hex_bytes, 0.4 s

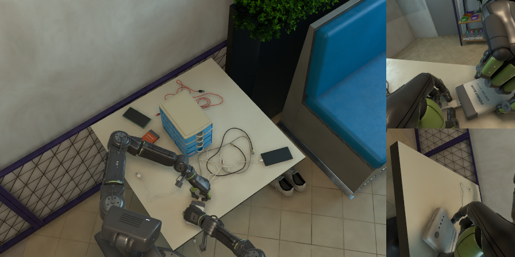R -35 1793 587, 13 86 49, -95 -3 31, 40, tips 14 9 124, 14 83 125, 6 45 62, -10 43 56, -22 42 51. L -7 1812 665, -7 93 -35, -97 3 25, 4, tips 17 -33 106, 19 -59 109, 6 -45 63, -10 -43 56, -22 -42 51. Base. Camera 1812, -2 86 50, 100 2 0

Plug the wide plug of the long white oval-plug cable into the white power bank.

7CB80981E800800800BB48008008008008008008008008008008008008008008008588028228507F3764FFF800800800800800800800800800800800800800800800800800800
